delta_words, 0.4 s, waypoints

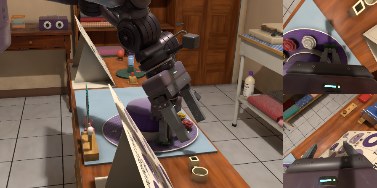R 104 302 622, 51 82 -25, -43 0 -90, 89. L 82 504 953, 0 100 0, -54 0 -84, 14. Base. Camera 546, 1 36 93, 100 -2 0

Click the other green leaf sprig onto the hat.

R right 0 L right 1 away 1 tipaway 0 close 8 B500500500
